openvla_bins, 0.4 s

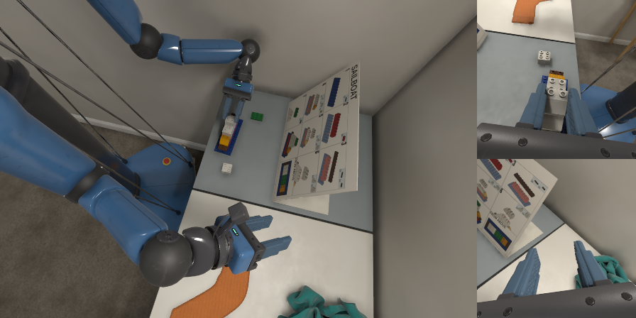R 74 151 468, 82 1 58, 50 49 -71, 50. L -26 -142 782, -27 95 16, -95 -29 9, 31. Base. Camera 1512, 5 -40 -91

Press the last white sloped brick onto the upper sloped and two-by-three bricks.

128 128 128 128 128 128 136 129 125 124 125 128 128 124 128 128 128
